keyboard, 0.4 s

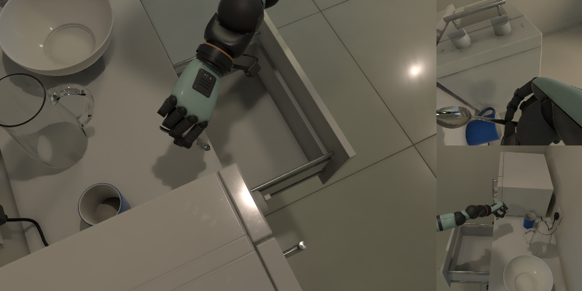R -80 629 260, -63 71 -32, 0 -41 -91, 0, tips 16 37 107, 21 53 109, 5 44 65, -12 42 57, -28 39 53. Base. Camera 1007, 0 93 36, 100 0 0

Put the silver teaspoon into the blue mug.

> a56 r57 s43 k2 q8 j11 index 0 -1 0 little 0 0 -1
